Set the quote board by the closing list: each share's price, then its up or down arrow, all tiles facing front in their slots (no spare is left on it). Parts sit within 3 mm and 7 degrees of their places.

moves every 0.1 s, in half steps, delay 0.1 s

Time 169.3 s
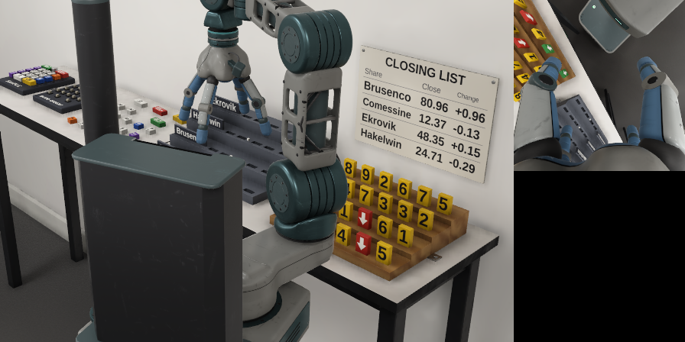C525 R484637607500600500410500544160t500407658i593500658m500593658r407500658e523581548

hold
Ri503500499r497500499
Ri511500495r489500495
Ri518500490r482500490
Ri523500486r477500486
Ri515500490r485500490
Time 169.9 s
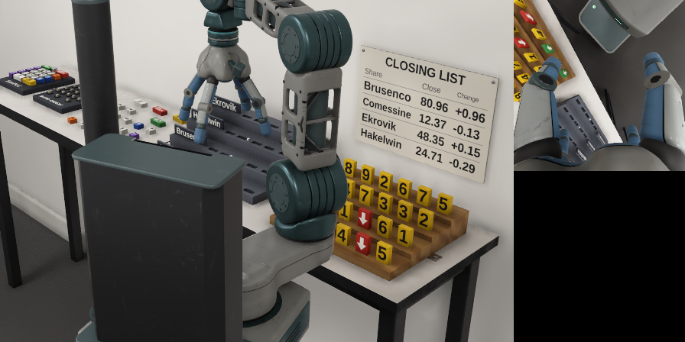C525 R484637607500600500410500544160t500407658i605500652m500593658r395500652e523581548

Ri513500490r487500490
Ri509500492r491500492
hold
Rt500501500m500499500
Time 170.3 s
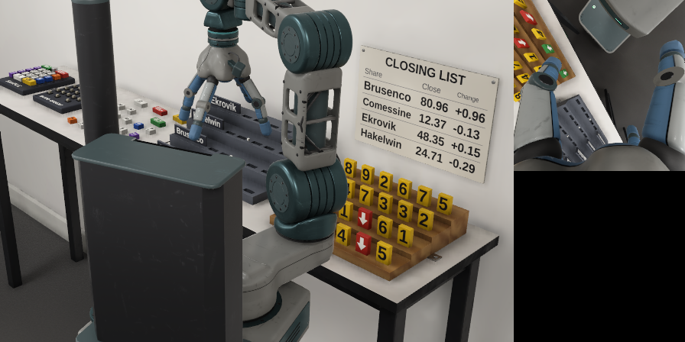C525 R484637607500600500410500544160t500407658i622500640m500593658r378500640e523581548

R517496493500508500500t500512500m500488500
R542490484502520500500
R564486475504530499500t500511499m500489499
R573484469504534497500t500510499m500490499
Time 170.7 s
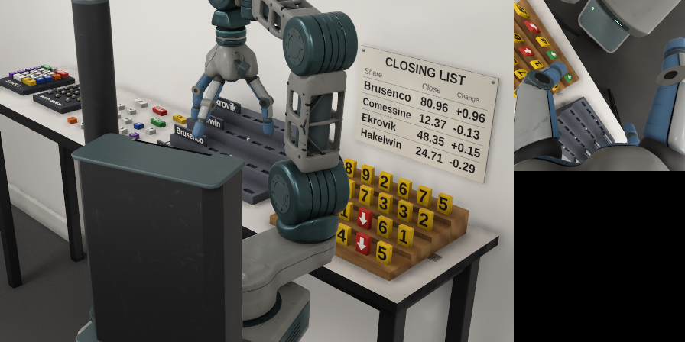C525 R490636605500600501415500552146t500418658i624500638m500583658r376500638e525581545

R577482466503536495500t500511500m500489500e518504447
R576482464503538495500t500513500m500488500e520504445
R578482460504538497500t500513500m500488500e517504442
R575482458504538497500t500512500m500488500
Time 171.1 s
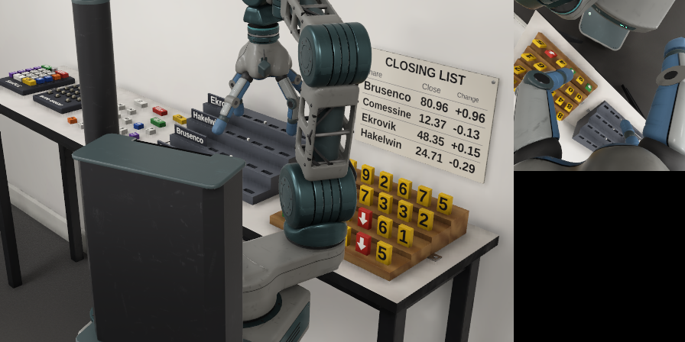C525 R506632598503600504432499574120t500432657i624500638m500571658r376500638e529582533

R573482459504538497500t500512500m500488500
R573482457504536497500t500512500m500488500
R572482453504536497500t500512500m500488500
R572480451504538497500t500512500m500488500
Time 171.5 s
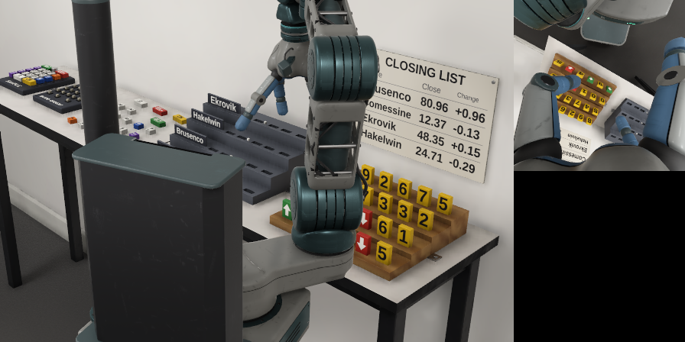C525 R522629589505600506455497589091t500447657i624500638m500557658r376500638e531584520

R569480449504538497500t500512500m500488500
R567480450501538496500t500512500m500488500
R562482451501536496500t500512500m500488500
R555484456504532497500t500512500m500487500
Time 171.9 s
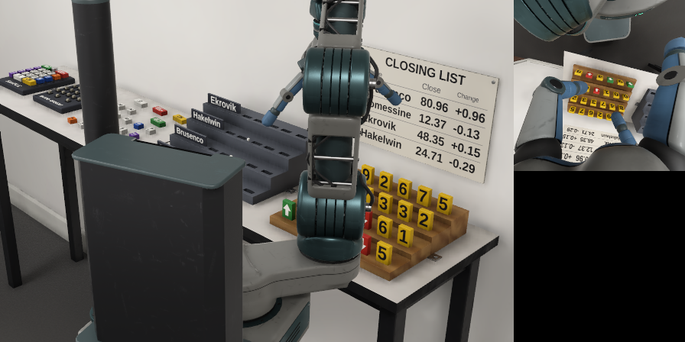C525 R537625578508599506481496598062t500462657i624500638m500543658r376500638e528585509

R538488468502520498500t500512500m500487500
R518494486500508498500t500512500m500487500
R502498500500502498500t500505500m500487500
R498500502t500505500m500494500
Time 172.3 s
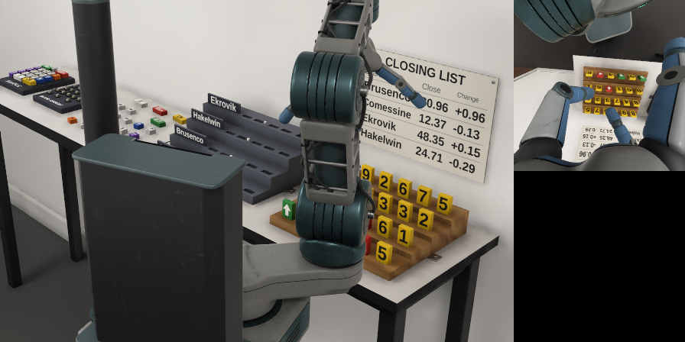C525 R544623573510599506494494600033t500476658i624500638m500528658r376500638e524586505

Rt500503500m500494500
Rt500504499m500495498
R500500500t500501499m500498499 B498500503
Rt500501500m500499500 B494500512
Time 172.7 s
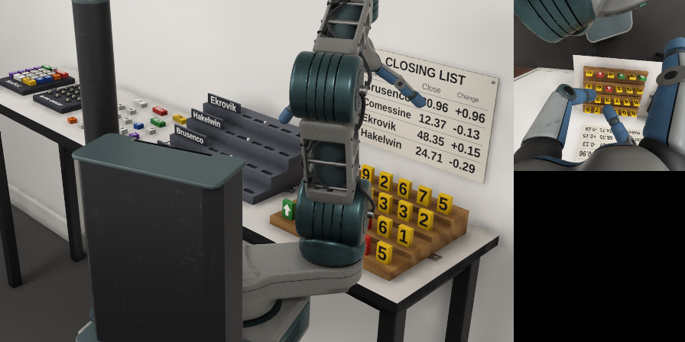C525 R544623573511599506494494600021t500480657i624500638m500521657r376500638e524586505

Rt500500501 B488500525
B482499538
R498500500 B477499548
B472499555
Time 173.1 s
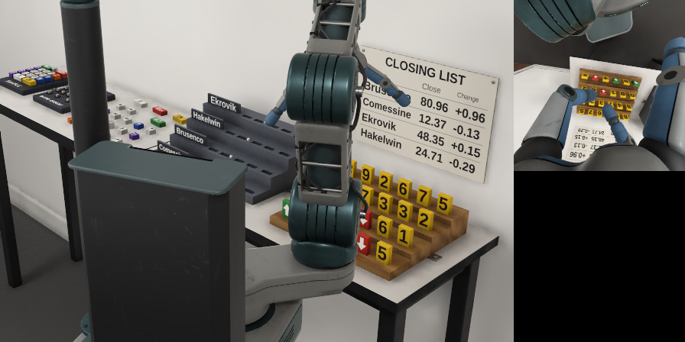C525 R535623572510599507485495599021t500480658i624500638m500521658r376500638e522586503

B468498562
B465498569
R498498498 B463498572
B463497574
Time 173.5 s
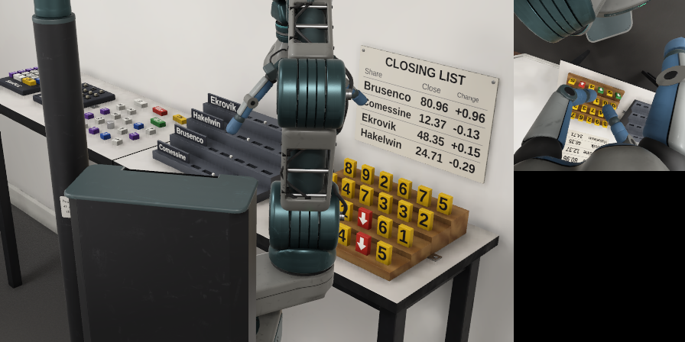C525 R516623567508599509466495594021t500480658i624500638m500520658r376500638e518586498

R500500500 B463497576
B463497571
B465498566
B468498561
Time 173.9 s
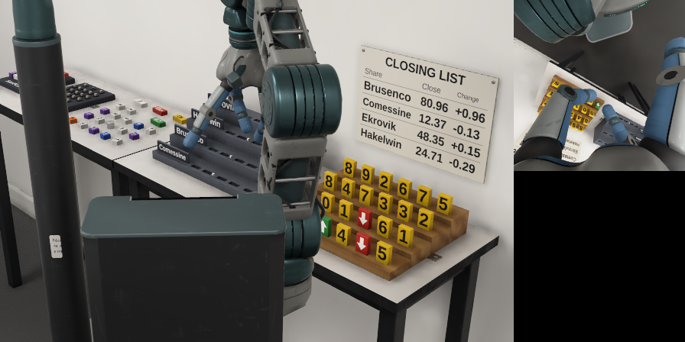C525 R496623557506599511445495583021t500480658i624500638m500520658r376500638e514586490

B472498555
B477498546
B482499535
R502500502 B488499523
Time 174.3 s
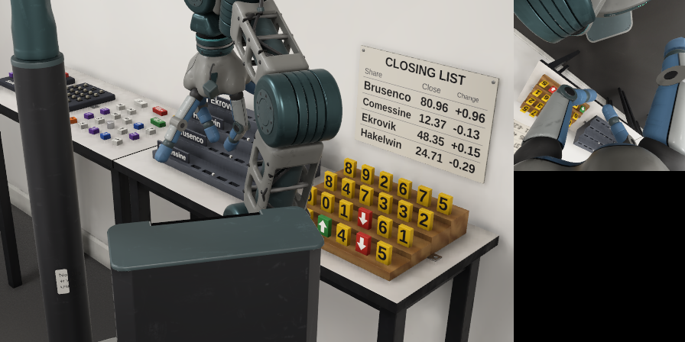C525 R484623547504599512432494573021t500480658i624500638m500520658r376500638e512586483

B494499512
B501499505
B510499507
B521500514
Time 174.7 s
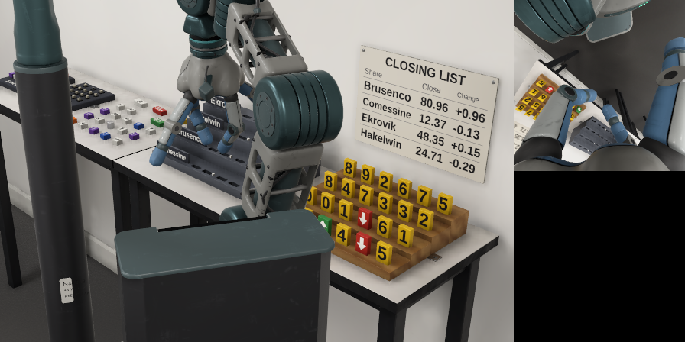C525 R482623546504599512430494571021t500480658i624500638m500520658r376500638e512586482

B532500524
B541501530
B549501535
B555502538
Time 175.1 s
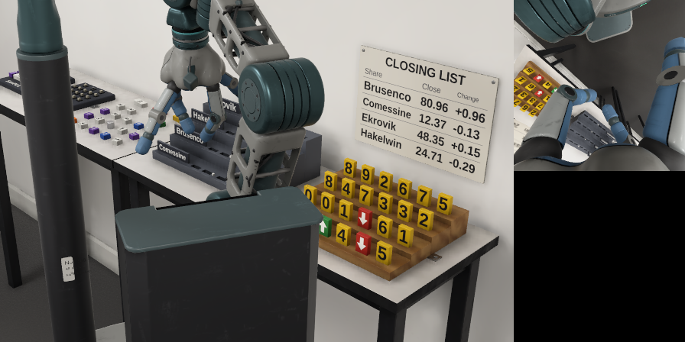C525 R472623561503599512425494566021t500480658i624500638m500520658r376500638e507586496

B560502540
B564503541
B565503542
B564503541
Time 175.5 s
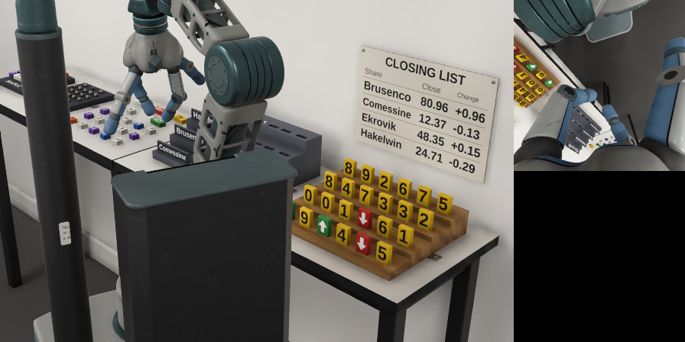C525 R451623585502599512418494557021t500480658i624500638m500520658r376500638e494586524

B561503537
B556502534
B550502530
B542502525
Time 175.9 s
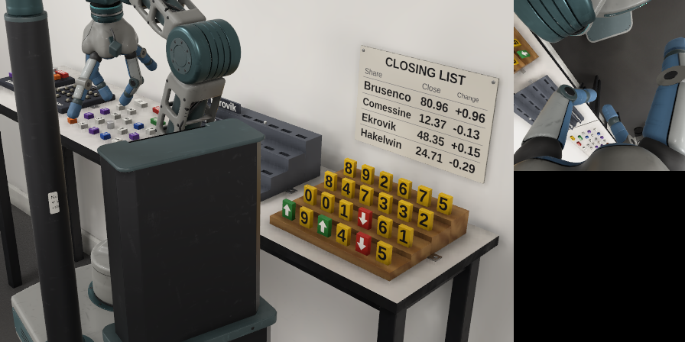C525 R428623607500599512412495547021t500480658i624500638m500520658r376500638e478586551

B533501519
B523501511
B512501506
B503501499
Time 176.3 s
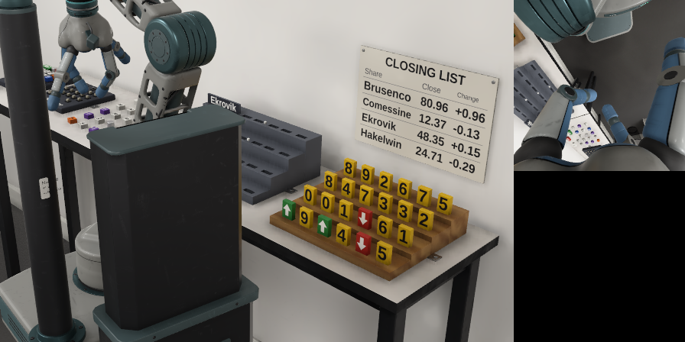C525 R416623616500599512409495542021t500480658i624500638m500520658r376500638e467586566

B501501489
B503501478
B506501467
R502500502 B507501456
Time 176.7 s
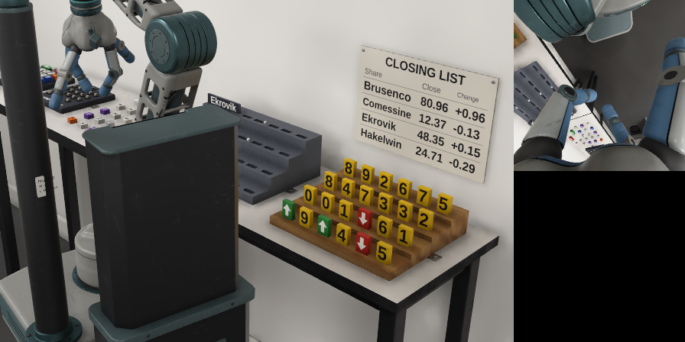C525 R419623618500599512411495546021t500480658i624500638m500520658r376500638e467586566

B508500447
B510500439
B512500433
B512500428
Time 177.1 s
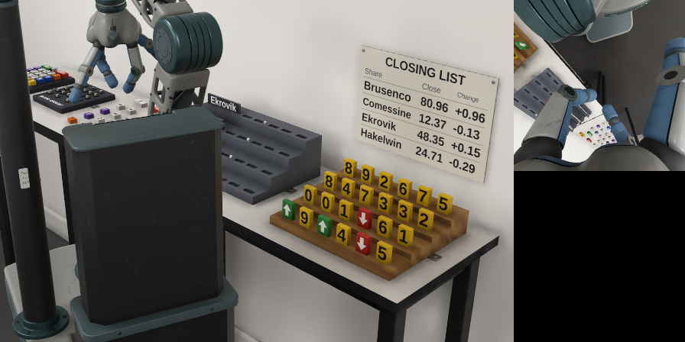C525 R432623625502599512420494560021t500480658i624500638m500520658r376500638e470586566

B513500423
B513500421
B513500420
B513500421
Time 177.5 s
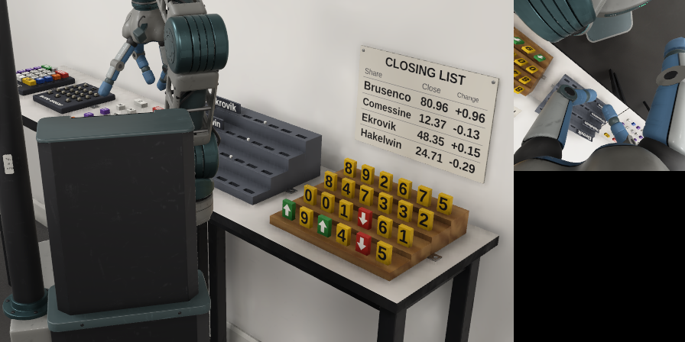C525 R450623630505599511436495577021t500480658i624500638m500520658r376500638e474586564

B513500424
B512500429
B511500435
B510500443
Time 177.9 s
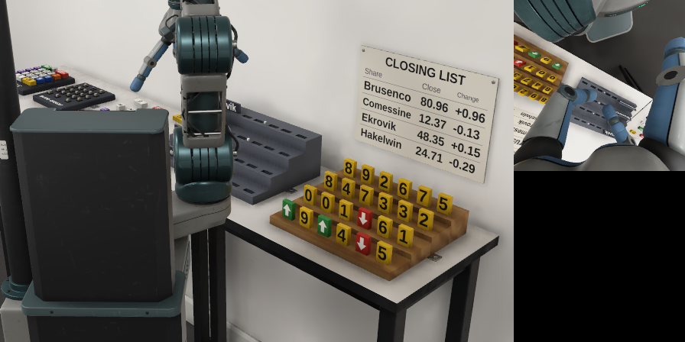C525 R468623631507599510454494589021t500480658i624500638m500520658r376500638e477586561

B509500452
B507500462
B505500473
R498500500 B503500486
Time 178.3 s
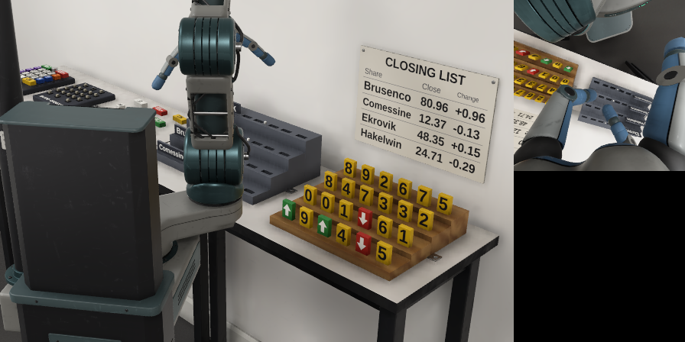C525 R480623630508599509467494594021t500480658i624500638m500520658r376500638e479586559

hold
R498500500
hold
hold
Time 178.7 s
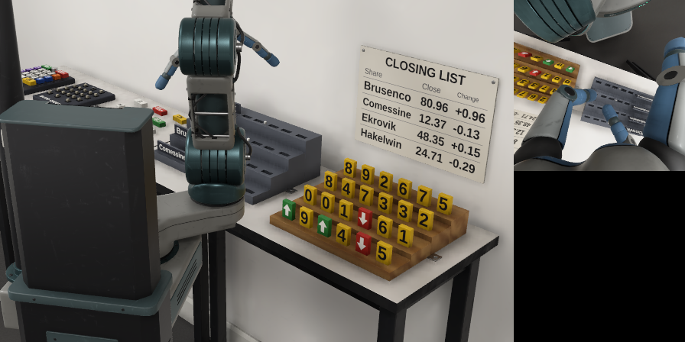C525 R481623630509599509468494595021t500480658i624500638m500520658r376500638e479586559

hold
hold
hold
R500502500
Re495488497
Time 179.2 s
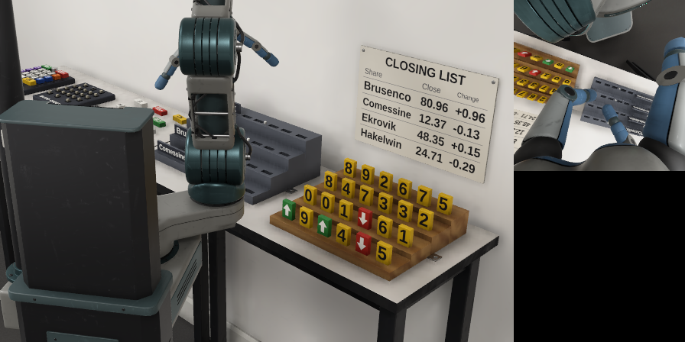C525 R480623630509599509468494595021t500480658i624500638m500520658r376500638e479586559

Re489478494
Re483472495
R500500500e479474498
Re476478501
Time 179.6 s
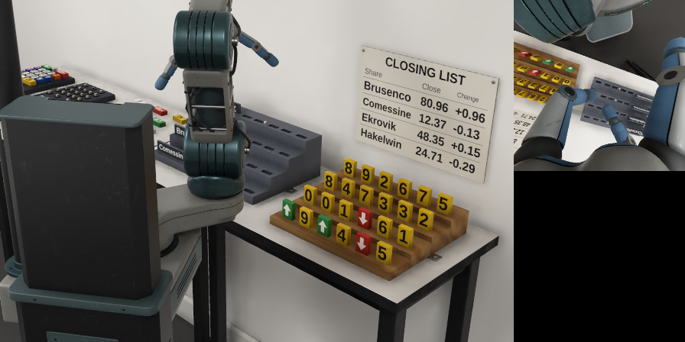C525 R480623630509599509468494595021t500480658i624500638m500520658r376500638e477582558

R500498500e478486502
Re488492502
R500500500
hold
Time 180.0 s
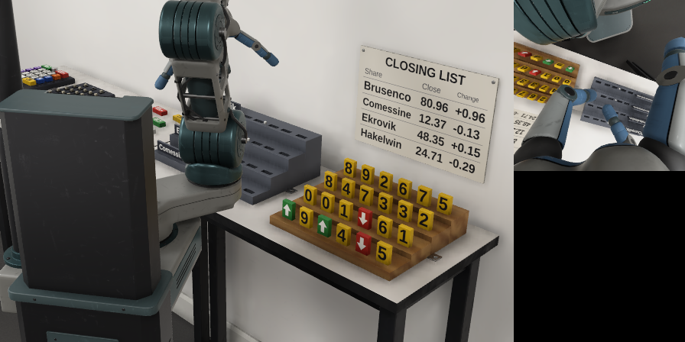C525 R480623630509599509468495595021t500480658i624500638m500520658r376500638e473579558

hold
hold
R517510493500506500500
R537520482500512502500
R558532472501520504500
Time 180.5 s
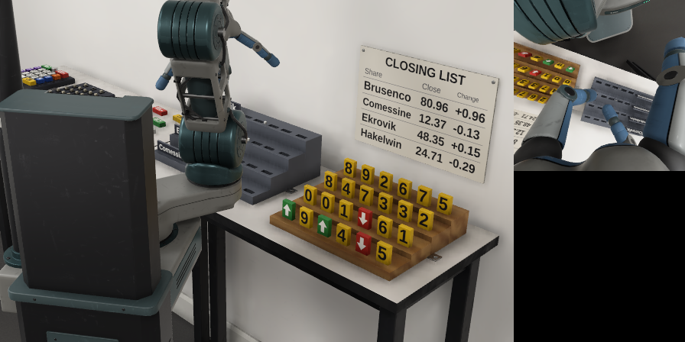C525 R482624629509599509470495595021t500480658i624500638m500520658r376500638e471579558

R573540467499524504500e413516524
R575542467499526504500e400518551
R573538467498526502500e401516575
R575538465500526502500e413512595
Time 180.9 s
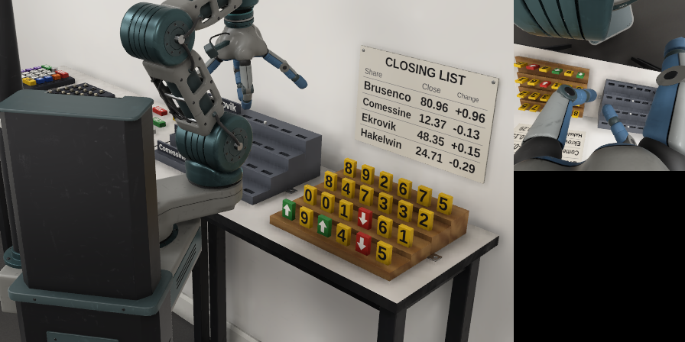C525 R496632623506600507486494599021t500480658i624500638m500520658r376500638e456582563

R576540462500526502500
R581540457498528502500
R584542453498530500500
R587544454498530500500
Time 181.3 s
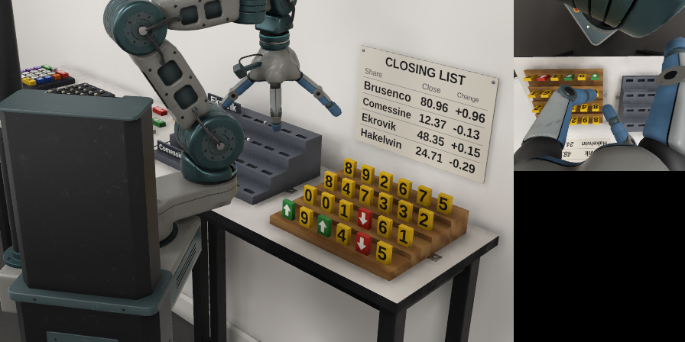C525 R513641616503600507505493600021t500480658i624500638m500520658r376500638e447580580

R587546456496530501500
R588548460496530503500
R588548460498530502500
R590548460498530502500
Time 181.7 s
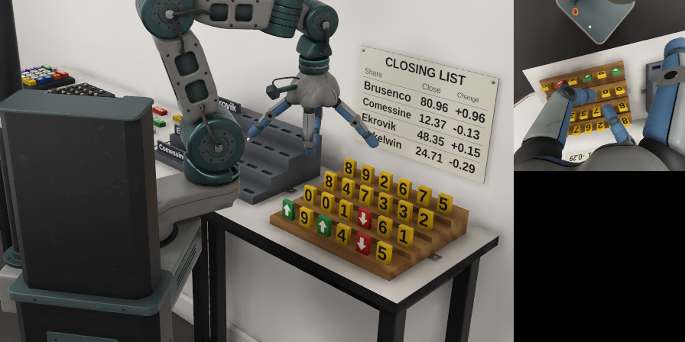C525 R531651606501600505527495596021t500480658i624500638m500520658r376500638e462575584

R590548460498530502500
R588548460498530502500
R588548460498530502500
R590550460500530502500
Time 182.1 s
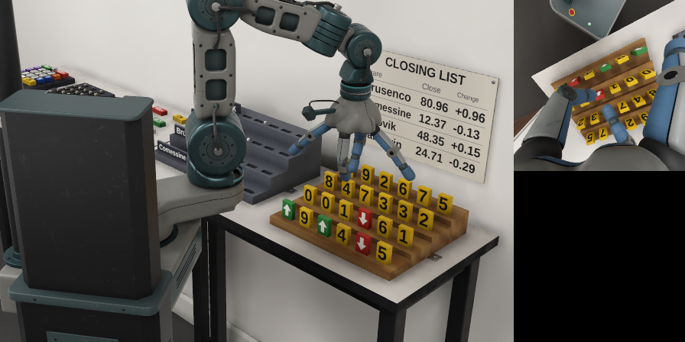C525 R550662598499600504547497588021t500480658i624500638m500520658r376500638e483572586

R590550462500530502500
R580546464498528502500
R567542470498522500500
R553536479500516500500
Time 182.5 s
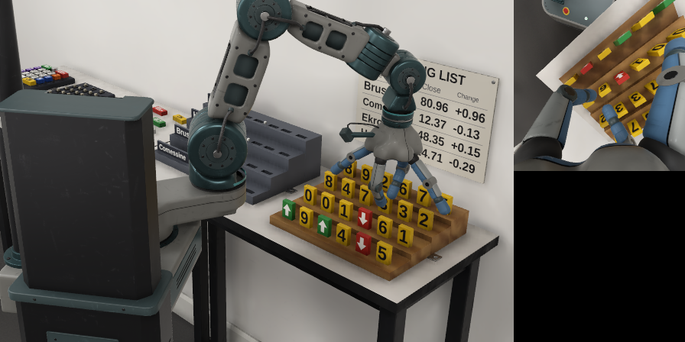C525 R568672589496600504565499576021t500480658i624500638m500520658r376500638e505576583

R538528486500512500500
R523520491
R507510496500502498500
hold
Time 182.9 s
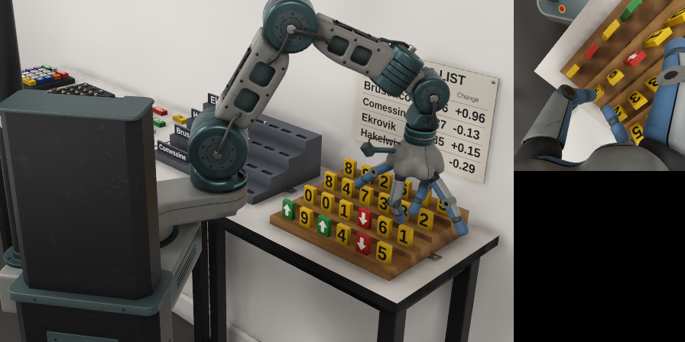C525 R576678586496600504572500570021t500480658i624500638m500520658r376500638e515581581

R500498502
hold
hold
hold
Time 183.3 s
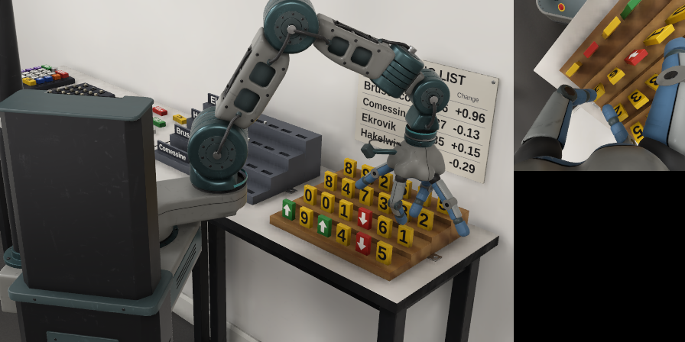C525 R577678586496600504572500570021t500480658i624500638m500520658r376500638e515581581

hold
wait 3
R498514498
R497528496
R497536496
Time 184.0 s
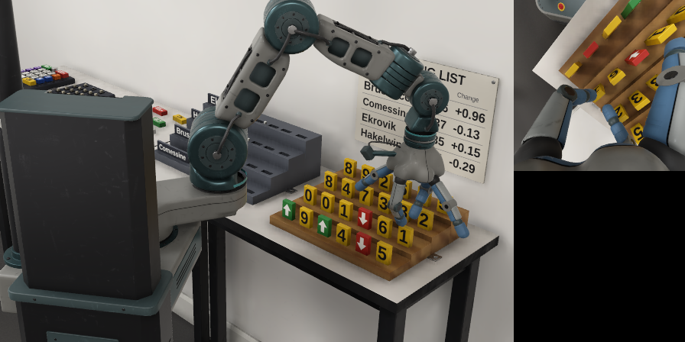C525 R576680585497600504572500570021t500480658i624500638m500520658r376500638e515581581

R500536498
R500530500
R500522500
R500510500
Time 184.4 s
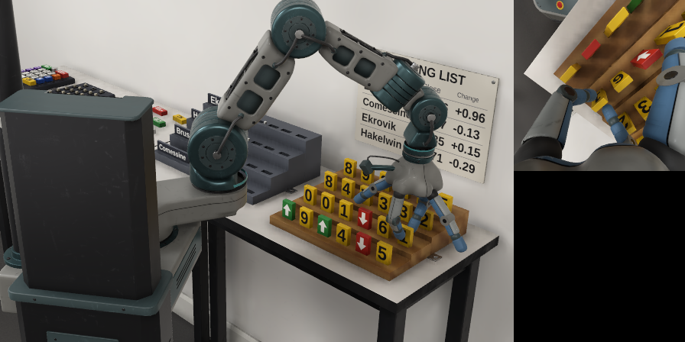C525 R576687585496600504572500570021t500480658i624500638m500520658r376500638e518583581

hold
hold
Rt500506499m500494500
hold
Rt500505500m500494500
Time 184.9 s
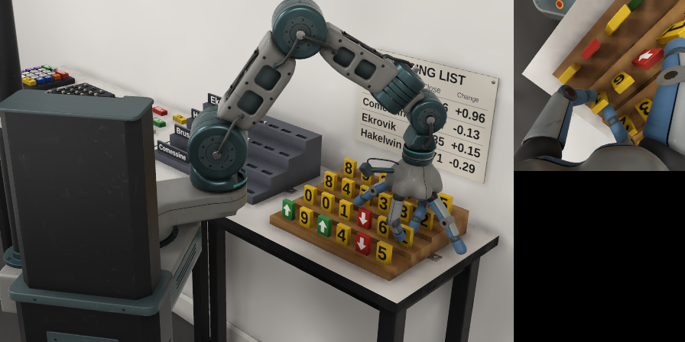C525 R576688585497600504572500570016t500483657i624500638m500518658r376500638e518583581

Rm500495500
Rm500495500
Rm500494499
Rt500502499m500493498
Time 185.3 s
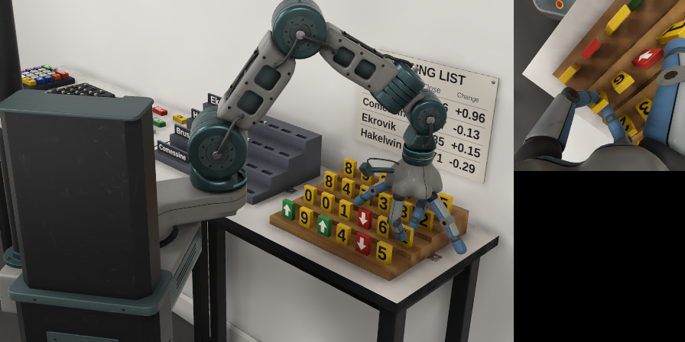C525 R576688585497600504572500570009t500485658i624500638m500514658r376500638e518583581

Rt500503498m500491497
Rt500504497m500491496
Rt500505497m500491495
Rt500507497m500493496
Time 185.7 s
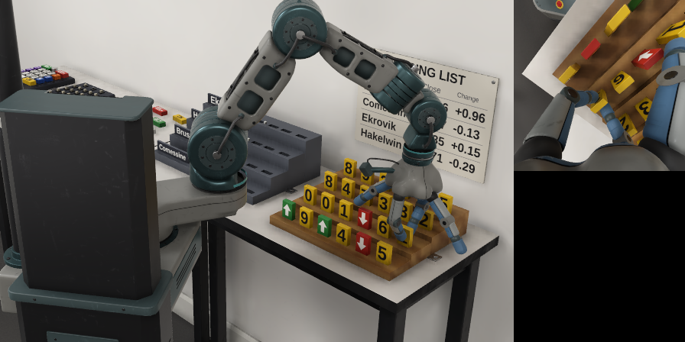C525 R576688585497600504572500570008t500485658i624500638m500512658r376500638e518583581

hold
R500498500
R500486500
R500470500
